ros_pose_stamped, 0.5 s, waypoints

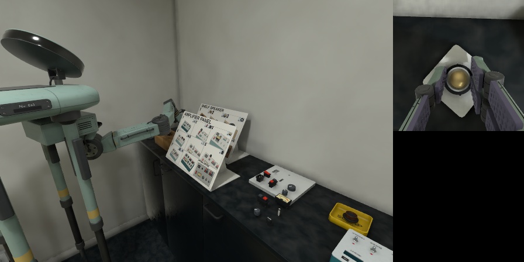R 948 -41 47, 47 -17 -87, -35 -94 -1, 30. Base. Camera -201 -891 509, 80 51 -32, 53 -85 -2
pose: {position: {x: 0.9477, y: -0.0406, z: 0.0475}, orientation: {x: 0.950, y: -0.172, z: 0.256, w: 0.044}}
gripper: {position: 0.0304}
base: {forward: 0.0000, left: 0.0000, turn_left: 0.000}

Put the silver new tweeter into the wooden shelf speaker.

pose: {position: {x: 0.9239, y: -0.0472, z: 0.1030}, orientation: {x: 0.933, y: -0.162, z: 0.322, w: 0.019}}
gripper: {position: 0.0251}
base: {forward: 0.0000, left: -0.0002, turn_left: 0.000}
